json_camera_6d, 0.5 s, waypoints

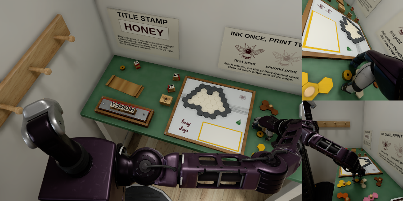R 446 129 1011, 10 54 84, -48 -71 51, 51, tips 13 7 105, 20 71 106, 5 71 105, -8 34 55, -18 33 50. Base. Camera 980, -10 -54 -84
{"arm": {"position": [0.446, 0.129, 1.011], "rotation": [-0.873, 0.451, -0.185, -0.477, -0.713, 0.514], "gripper": 0.051, "thumb": [0.013, 0.007, 0.105], "index": [0.020, 0.071, 0.106], "middle": [0.005, 0.071, 0.105], "ring": [-0.008, 0.034, 0.055], "little": [-0.018, 0.033, 0.050]}, "base": [0.000, 0.000, 0.000]}

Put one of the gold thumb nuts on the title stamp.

{"arm": {"position": [0.448, 0.135, 1.020], "rotation": [-0.874, 0.451, -0.182, -0.476, -0.714, 0.514], "gripper": 0.036, "thumb": [0.013, 0.014, 0.105], "index": [0.019, 0.063, 0.106], "middle": [0.005, 0.061, 0.105], "ring": [-0.008, 0.034, 0.054], "little": [-0.018, 0.033, 0.050]}, "base": [0.000, 0.000, 0.001]}
